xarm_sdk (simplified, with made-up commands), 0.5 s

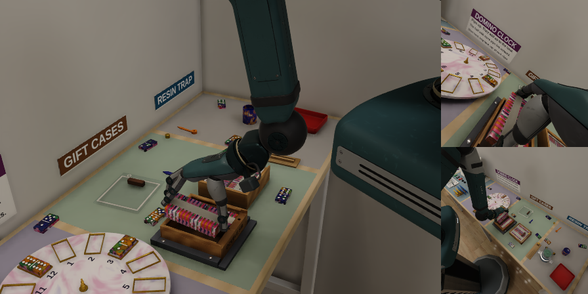R 377 254 71, 8 17 -98, 87 47 16, 96, tips 15 -13 122, 21 107 124, 4 104 125. Base. Camera -210 597 599, 72 -49 -50, -57 -82 0
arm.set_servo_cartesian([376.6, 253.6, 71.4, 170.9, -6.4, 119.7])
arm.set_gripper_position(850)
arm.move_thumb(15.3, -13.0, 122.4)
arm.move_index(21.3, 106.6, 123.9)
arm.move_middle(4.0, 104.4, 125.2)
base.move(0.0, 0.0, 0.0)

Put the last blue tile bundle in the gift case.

arm.set_servo_cartesian([373.9, 254.8, 55.1, 171.5, -7.0, 119.3])
arm.set_gripper_position(779)
arm.move_thumb(15.1, 0.5, 125.5)
arm.move_index(20.7, 98.2, 126.6)
arm.move_middle(4.0, 97.5, 125.8)
